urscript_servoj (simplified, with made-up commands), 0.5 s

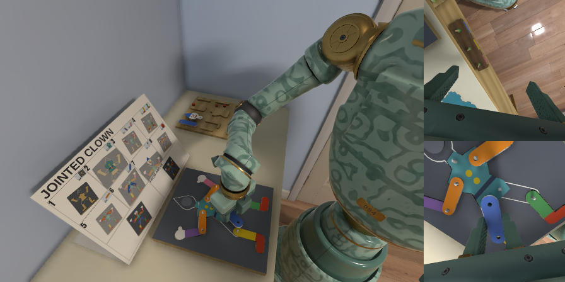R joints 32 32 -39 114 98 -141 5, 400 -199 64, -1 0 -100, -99 -15 1, 25. L joints 107 32 -111 115 -114 86 -124, 412 120 177, 0 0 -100, 0 100 0, 110. Torso joints 336. Base. Camera 596 7 603, -39 -61 -69, -85 53 1
right: servoj([0.5602, 0.5652, -0.6846, 1.9867, 1.7136, -2.4673, 0.0856])
right: rq_move(197)
left: servoj([1.8590, 0.5660, -1.9322, 2.0063, -1.9930, 1.5057, -2.1674])
left: rq_move(0)
set_torso([0.336])
set_base([0.000, 0.000, 0.0000])

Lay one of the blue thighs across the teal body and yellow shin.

right: servoj([0.5460, 0.5144, -0.6743, 1.9335, 1.6468, -2.4509, 0.0093])
right: rq_move(201)
left: servoj([1.8576, 0.5664, -1.9323, 2.0056, -1.9931, 1.5045, -2.1678])
